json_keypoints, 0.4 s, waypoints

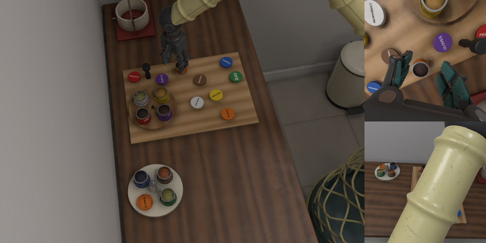R 652 -716 91, 0 0 -100, 51 -86 0, 64. Base. Camera 974 215 1341, -16 -47 -87, -91 41 -5
{"arm": {"points": [652.1, -716.6, 210.9, 631.1, -680.5, 90.9, 673.7, -752.4, 90.9]}, "base": [0.0, 0.0, 0.000]}

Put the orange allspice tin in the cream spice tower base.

{"arm": {"points": [629.5, -725.0, 191.3, 607.5, -688.7, 71.4, 650.3, -761.2, 71.1]}, "base": [0.1, 0.0, 0.000]}
